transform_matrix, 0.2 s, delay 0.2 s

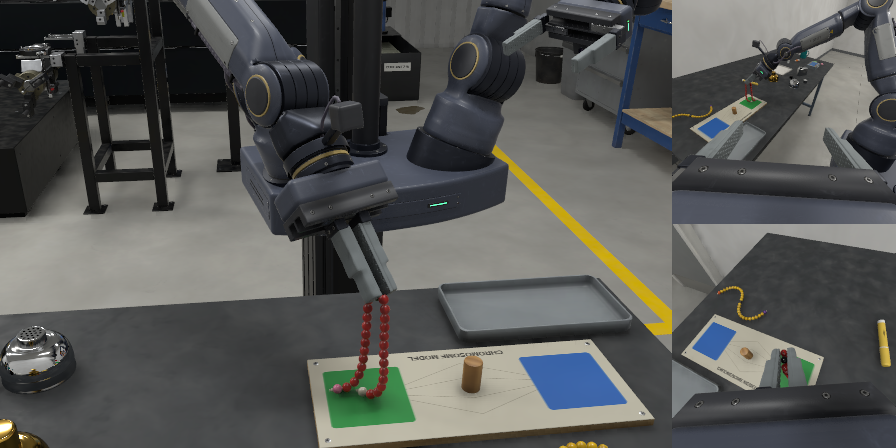R 629 -244 141, 68 20 -70, 28 -96 0, 9. L 348 116 292, 25 -90 -36, -96 -28 3, 110. Camera 1154 -466 474, -86 29 -42, 32 95 0
right matrix: 0.672 0.282 0.684 0.629 0.198 -0.959 0.201 -0.244 0.713 0.001 -0.701 0.141; gripper: 0.009
left matrix: 0.127 -0.960 0.250 0.348 -0.337 -0.279 -0.899 0.116 0.933 0.030 -0.359 0.292; gripper: 0.110

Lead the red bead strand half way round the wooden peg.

right matrix: 0.673 0.281 0.684 0.638 0.198 -0.960 0.199 -0.202 0.713 0.001 -0.702 0.117; gripper: 0.000
left matrix: 0.126 -0.960 0.250 0.348 -0.337 -0.279 -0.899 0.116 0.933 0.029 -0.359 0.292
